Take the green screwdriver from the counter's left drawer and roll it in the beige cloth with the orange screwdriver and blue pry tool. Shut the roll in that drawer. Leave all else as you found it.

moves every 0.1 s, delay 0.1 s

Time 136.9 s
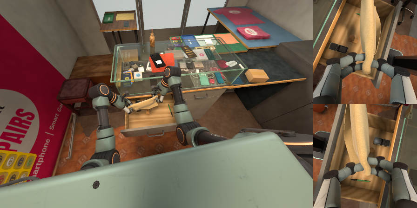C558 R500649357460591490459492591000t500493629i512509631m488507631e540618287 L462649338547588511540490409000t500513629i512497631m488495631e450623258

R501500499
R502502499500501500500 L501501500
R509511497499505498500 L506510504502503496500
R518522496499509495500 L513520510505507492500
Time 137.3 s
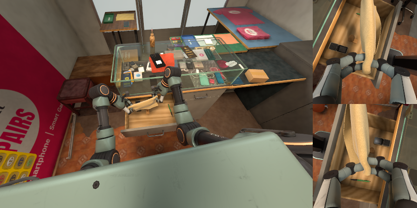C558 R501650357460591490460492591000t500493629i512509631m488507631e540618287 L462649338547588511540490409000t500513629i512497631m488495631e450623258

R526532494501514492500 L518531514511510489500
R529537494503516490500 L521536517514510489500
R527541494504515488500 L520540516513509491500
R522542497504512488500 L516541515510508495500
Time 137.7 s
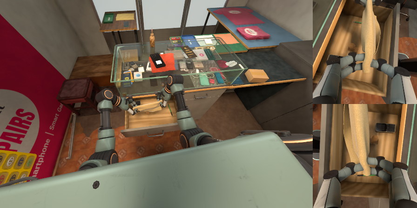C558 R510662355468595498476494597000t500493629i512509631m488507631e544622280 L469661344560579515528497404000t500513629i512497631m488495631e448623257

R513543501504507492500 L509542512506505500500t500485490
R506543504504504495500 L504543509502503503500
R502542505504502497500t500507495i500492495m500493496 L501543507499501506500
R500540504504500498500t500509494i500491494m500492495 L499542505497500508500
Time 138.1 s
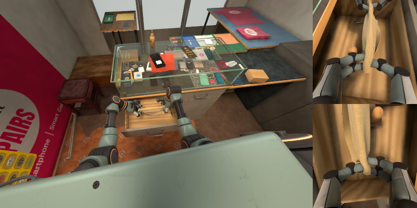C558 R517681356481598506487491599000t500493629i512509631m488508631e545624275 L474679350563576516519504402000t500513629i512497631m488495631e447621263

R500535501504500499500t500510494i500490494m500491495 L499536501498500508500
R500529496502500499500t500511493i500489493m500490494 L500530496500500507500
R501523490t500512491i500488492m500489493 L501523490
R502518487t500513491i500487492 L502519487500501502500
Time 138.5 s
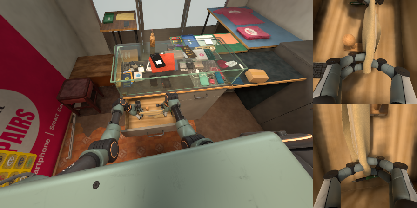C558 R517697357483598510488488598000t500493628i512509631m488507630e545624274 L473696351555582513519504402000t500513629i512497631m488495631e448618268

R502515486499500500500t500511493i500488493m500490494 L501515486499501501500
R502513487498500500500t500508495i500491495m500493496 L501513487498501500500
R502512488497500500500t500505497i500494496m500495497 L501511488498501499500
R502510490 L501509490498501499500
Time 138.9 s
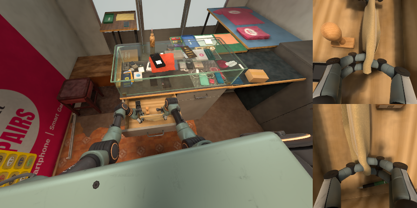C558 R517704352483598509487489599000t500493628i512509631m488507630e546625272 L474703346554584512517502402000t500513629i512497631m488495631e448619268

R501507492498500500500t500499499i500500498m500501499 L501507491499501500500t500492494i500504495m500505495
R501505493t500487502i500511499m500512500 L500504494499501500500t500505500i500488499m500489499
R501502496499500499500t500479503i500516500m500519501 L500502496t500515502i500477500m500479500
R501500499t500478503i500518501m500518501 L499499498500500501500t500518502i500477500
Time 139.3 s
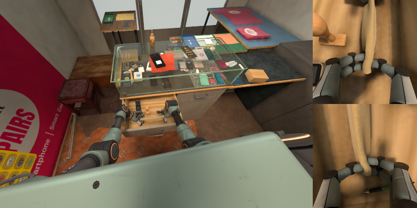C558 R518708348483598506487492599003t500490628i512511630m488510630e546625272 L475707342555583509516500401002t500513628i512495630m488494630e447619267

R501499500t500487501m500512500 L499499498i500482500m500483501
Rt500494500i500506500 L499499499t500506501i500492500m500492500
R501499499501500499500t500497501
R501499500t500498500m500501500 L499499499m500497500
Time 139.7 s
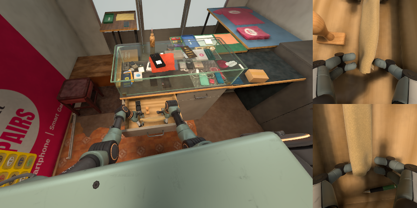C558 R518708348484599505487493599038t500471630i512527631m488526631e546625272 L474707342554584509516500401039t500529630i512473630m488475630e447619267

R501499500t500499499 L499499499500500501500t500499498
L499499499t500499498m500499500
R502499499t500501499 L499499499
R502498499500500499500 L499498499
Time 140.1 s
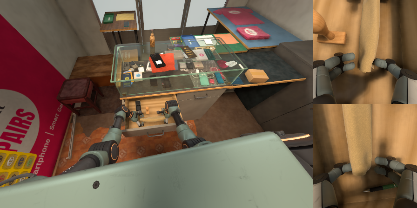C558 R519708348485599506487492599041t500469630i512528631m488528630e546625271 L474707342553584509516500401041t500529630i512472631m488471630e448619267

R502495499 L498495499500500499500m500501500
R501490500t500501500 L498490498501500498500
R502484499 L497483498503500498500
R503477499 L497476498503499498500
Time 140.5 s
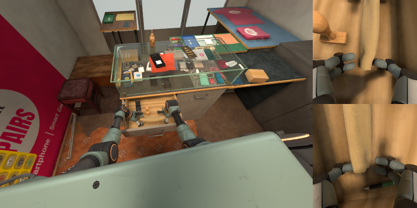C558 R520706348486599506487492599041t500470629i512528631m488528630e546625271 L473705342554584509516500401040t500529629i512472631m488472630e447620265

R503469499 L497468499502499498500
R502462500500500501500 L498461499501499497500
R501456500501500502500 L499454500502498496500
R500452499501500503500 L500451499503498496500
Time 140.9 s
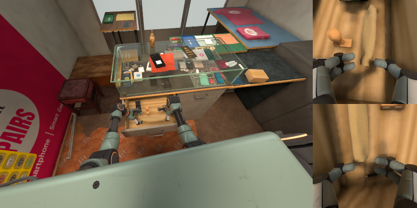C558 R521694349486599506487492599040t500471629i512528631m488528630e547626268 L472692342557582513517503402040t500529629i512472631m488472630e448623258

R500454499500500503500 L501455499504498497500
R501464499500500502500 L501464499504499499500
R501479500 L501479499
L500493499
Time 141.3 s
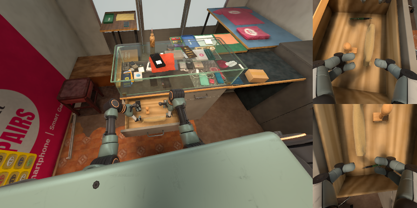C558 R521675349482598507488490599040t500471629i512528631m488528630e547626266 L472674342559579519520508402040t500529629i512472631m488472630e450625253

hold
hold
R505494486503500501500 L492493498503500501500
R512489472506501501500 L484485496507500501500
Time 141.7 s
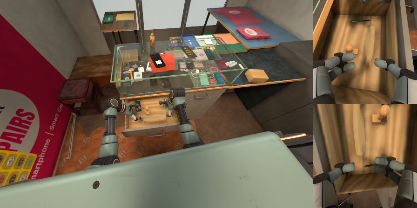C558 R521674348482598507488490599040t500471629i512528631m488528630e546626266 L472672342559578519520508402040t500529629i512472631m488472630e450625252

R518488458510501502500 L476479494510500501500
R521491450514501502500 L473477493511500501500
R523497446516502501500 L474479494510500501500
R523504448517502500500 L480483496508500501500
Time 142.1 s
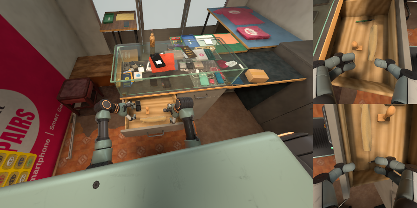C558 R528670333479596521489477597040t500471629i512528631m488528630e551627243 L463665340557577529520521404040t500529629i512472631m488472630e444627246

R522510453516502499500 L488490499
R520515457514502498500
R517522465513502498500
R515528472512502497500
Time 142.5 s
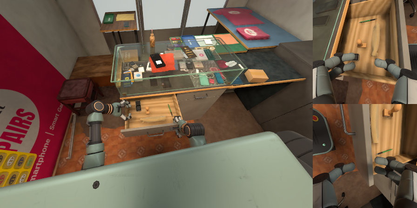C558 R537673314481588543492455589040t500471629i512528631m488528630e557616211 L457660340557575534520528406040t500529629i512472631m488472630e438627243

R514538478511502495500
R512543486510502495500
R508542495509502495500
R505537502507501496500
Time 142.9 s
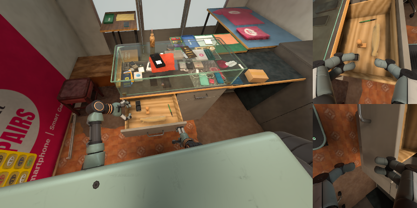C558 R543688306487581557491442581040t500471629i512528631m488528630e560609200 L457660340557575534520527406040t500529629i512472631m488472630e438627243

R502523510504501497500
R500510514
R498502518
R497499521
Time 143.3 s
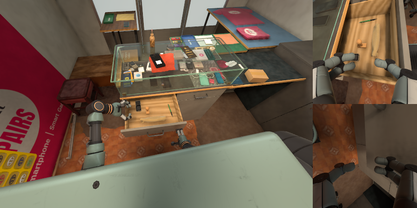C558 R544699309492578562490437577040t500471629i512528631m488528630e560613205 L457660340557575534520527406040t500529629i512472631m488472630e438627243

R497499527
R496499535
R495499543
R494499547500500500500
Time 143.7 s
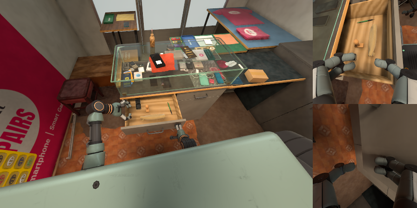C558 R542699320492578562489437577039t500471629i512527630m488527630e560618214 L457660340557575534520528406040t500529629i512472631m488472630e438627244

R493499548
R494498547m500502500
R494498548
R494498547i500502501m500502501
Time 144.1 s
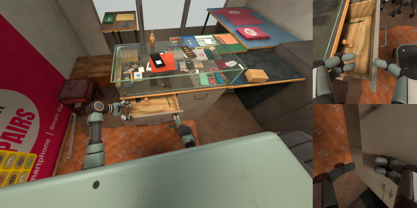C558 R540699339492578563489437577039t500471629i512527630m488527630e558625230 L457660340557575534520527406040t500529629i512472631m488472630e438627243

R494498545
R494498543i500503501m500502501
R495498538m500502501
R495498534
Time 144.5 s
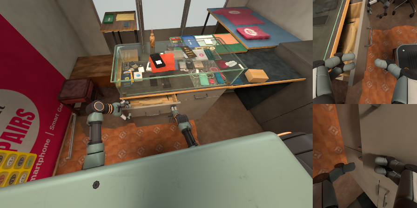C558 R537699358492578562489437577039t500471629i512527631m488528631e557628247 L457660340557575534520527406040t500529629i512472631m488472630e438627243

R496499528
R497499524i500502500
R498499519
R498499515
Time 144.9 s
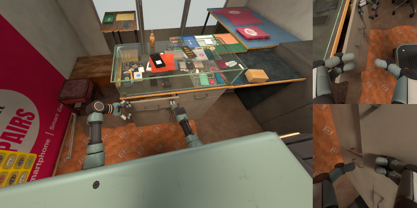C558 R536699369492578563489437577040t500471629i512528631m488528631e555628260 L457660340557575534520527406040t500529629i512472631m488472630e438627243

R498499512
R499499510m500501500
R499499510
R499499510 L500499499
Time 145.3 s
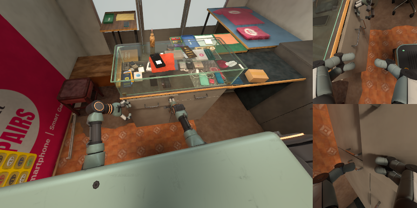C558 R535699376492578563489437577040t500471629i512528631m488528631e555627266 L457660340557575534520527406040t500529629i512472631m488472630e438627243

R499499508
R499499506
hold
Ri500501500m500501499
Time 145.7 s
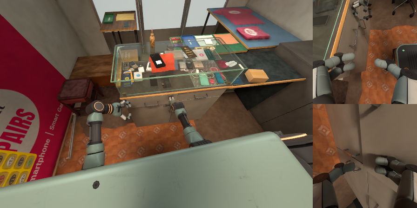C558 R534699379492578562489437577040t500471629i512528631m488528631e554627269 L457660340557575534520527406040t500529629i512472631m488472630e438627243

R500499500
hold
Rm500501500
R500499502
R499499504m500501501
R499499506i500501501
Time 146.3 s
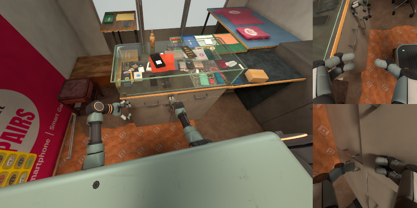C558 R534699380492578562489437577040t500471629i512528630m488528630e554626270 L457660340557575534520527406040t500529629i512472631m488472630e438627243

R499499506
R499499505
R500500503i500499500m500499500
R500499504
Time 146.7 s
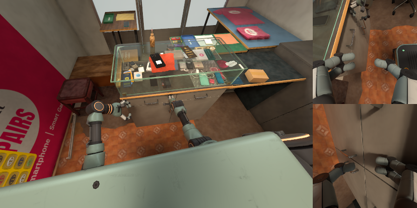C558 R534699382492578562489437577041t500471629i512529631m488529631e554626273 L457660340557575534520527406040t500529629i512472631m488472630e438627242

R499499505
R499499505
R499499505
R499499507i500501500
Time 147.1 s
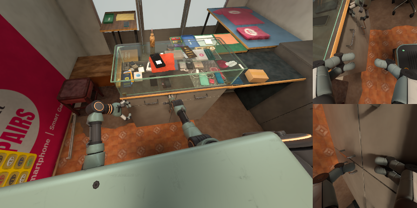C558 R533699385492578562489437577039t500471629i512527631m488527630e553625275 L457660340557575534520527406040t500529629i512472631m488472630e438627243

R500500499
R500500499
hold
hold
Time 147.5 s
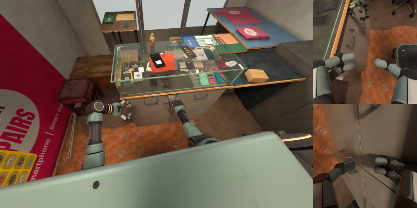C558 R533699385492577563489437577039t500471629i512527630m488527630e553625276 L457660340557575534520527406040t500529629i512472631m488472630e438627243

R500498500
Rm500502500
R501498498i500502501m500502501
R502498488
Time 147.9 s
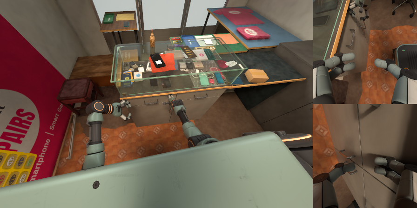C558 R533699385492578562489437577039t500471629i512527630m488527630e553625275 L457660340557575534520527406040t500529629i512472631m488472630e438627243

R504498475i500502501m500502501
R511494462m500501500
R518487457i500500499m500500499
R524482455
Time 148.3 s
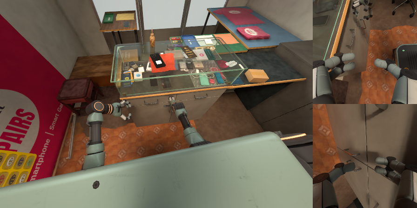C558 R536698376492578562489437577041t500471629i512529631m488529631e555627265 L457660340557575534520527406040t500529629i512472631m488472630e439627242

R526479459
R526479465
R523481474
R514487486
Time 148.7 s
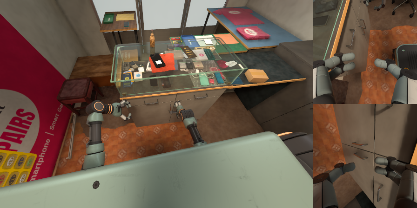C558 R544691361492578562489437577040t500471629i512528630m488528630e565628246 L457660340557575534520527406040t500529629i512472631m488472630e438627243

hold
hold
R500500500
hold
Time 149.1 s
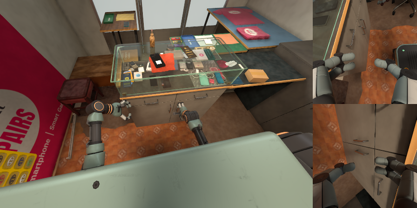C558 R549687356492578562489437577040t500471629i512528630m488528630e569627242 L457660340557575534520527406040t500529629i512472631m488472630e438627243

hold
hold
hold
hold
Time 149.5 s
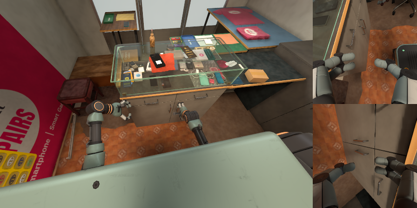C558 R549687356492578562489437577040t500471629i512528630m488528630e569627242 L457660340557575534520527406040t500529629i512472631m488472630e438627243

hold
hold
hold
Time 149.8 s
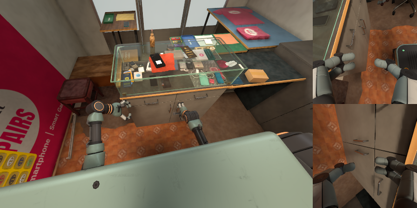C558 R549687356492578562489437577040t500471629i512528630m488528630e569627242 L457660340557575534520527406040t500529629i512472631m488472630e438627243

hold
hold
hold
hold
hold
hold
hold
hold
hold
hold
hold
R500499499
done
